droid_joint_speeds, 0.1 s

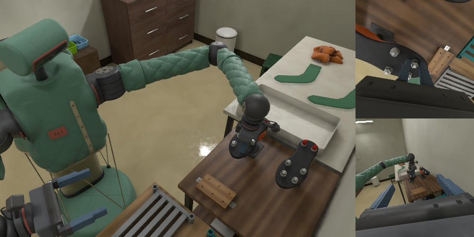R joints 53 35 -17 127 -80 60 -11, 621 -82 406, 17 98 -7, 98 -17 9, 110. L joints 103 73 -91 111 -83 99 58, 676 475 171, 0 0 -100, 34 -94 0, 24. Torso joints 487. Camera 969 -133 928, -54 48 -70, 66 75 1

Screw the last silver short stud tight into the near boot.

[-0.01, 0.00, 0.00, 0.00, 0.00, 0.00, 0.00, 0.00, -0.06, -0.01, 0.06, 0.00, -0.01, 0.01, 2.03, 0.78, 0.003]
